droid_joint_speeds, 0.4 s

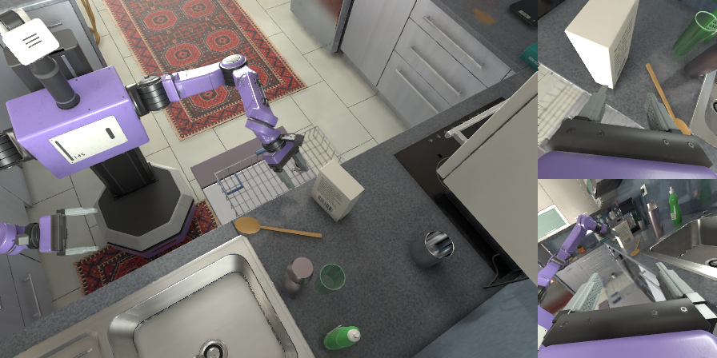R joints 135 77 46 134 19 -19 102, 445 -82 401, 35 93 -7, 89 -36 -27, 94. L joints 124 79 77 98 44 91 13, 579 505 402, 62 27 -74, 39 -92 -1, 65. Torso joints 578. Camera 935 146 1318, -38 27 -89, 50 86 5

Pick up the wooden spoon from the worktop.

[0.01, 0.00, 0.00, 0.00, 0.00, 0.00, 0.01, 0.00, -0.19, -0.68, -0.09, -0.04, -0.43, 0.53, 0.95, 0.49, -0.002]
